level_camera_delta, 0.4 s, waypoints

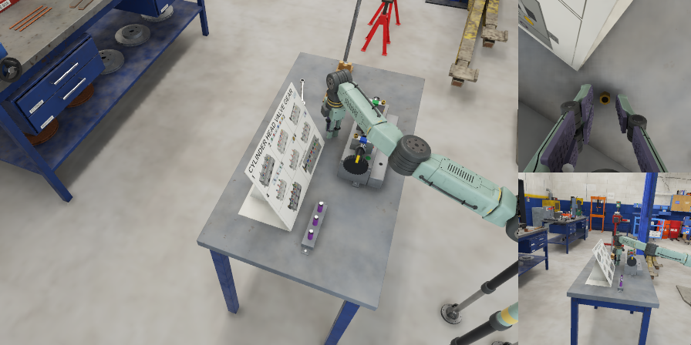R 256 1077 1016, 0 100 0, -31 0 95, 28. Base. Camera 1107, -2 80 60, 100 3 0

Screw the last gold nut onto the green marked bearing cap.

R500510500500500501479
